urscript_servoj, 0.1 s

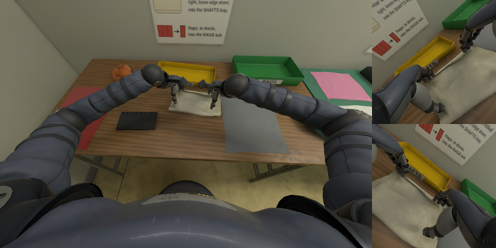R joints 68 40 -76 114 37 -77 75, 550 -98 899, 6 11 -99, 100 2 6, 76, tips 15 2 124, 21 92 125, 4 92 125, -13 93 122, -28 93 108. L joints 59 34 -63 106 42 -72 49, 573 64 899, 3 -13 -99, -96 29 -6, 76, tips 15 -1 124, 21 -93 126, 4 -92 125, -13 -93 122, -28 -94 107. Torso joints 654. Base. Head 3 58. Camera 119 4 1351, 53 3 -85, 5 -100 0
servoj([1.1828, 0.7027, -1.3344, 1.9978, 0.6518, -1.3419, 1.3023]) # right
rq_move(54) # right
set_thumb([0.015, 0.002, 0.124]) # right
set_index([0.021, 0.092, 0.125]) # right
set_middle([0.004, 0.092, 0.125]) # right
set_ring([-0.013, 0.093, 0.122]) # right
set_little([-0.028, 0.093, 0.108]) # right
servoj([1.0238, 0.5899, -1.0931, 1.8472, 0.7285, -1.2522, 0.8543]) # left
rq_move(52) # left
set_thumb([0.015, -0.001, 0.124]) # left
set_index([0.021, -0.093, 0.126]) # left
set_middle([0.004, -0.092, 0.125]) # left
set_ring([-0.013, -0.093, 0.122]) # left
set_little([-0.028, -0.094, 0.107]) # left
set_torso([0.654])
set_base([0.000, 0.000, 0.0000])
set_head([0.0521, 1.0132])

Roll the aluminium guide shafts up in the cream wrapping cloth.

servoj([1.1574, 0.7101, -1.3223, 2.0559, 0.6463, -1.3367, 1.3304]) # right
rq_move(38) # right
set_thumb([0.015, -0.002, 0.124]) # right
set_index([0.021, 0.094, 0.125]) # right
set_middle([0.004, 0.096, 0.125]) # right
set_ring([-0.013, 0.096, 0.122]) # right
set_little([-0.028, 0.097, 0.106]) # right
servoj([0.9926, 0.6200, -1.0779, 1.9174, 0.7478, -1.2400, 0.8729]) # left
rq_move(35) # left
set_thumb([0.015, 0.003, 0.124]) # left
set_index([0.021, -0.096, 0.126]) # left
set_middle([0.004, -0.096, 0.125]) # left
set_ring([-0.013, -0.097, 0.122]) # left
set_little([-0.028, -0.097, 0.106]) # left
set_base([0.000, 0.000, 0.0001])
